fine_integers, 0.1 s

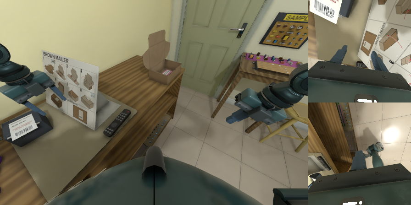R 337 -287 942, 15 27 -95, -48 -82 -31, 0. L 394 405 964, 6 -5 -100, 89 -44 8, 72. Base. Head 0 45. Camera 111 0 1260, 71 0 -71, 0 -100 0
33670,-28666,94230,-27342,7361,-1143,0,39416,40501,96396,26011,16135,405,7249,0,0,0,6,7864

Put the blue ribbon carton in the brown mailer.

33665,-28665,94230,-27341,7379,-1168,0,40479,44572,95830,24075,19193,201,7249,1,-2,-1,-2,7863
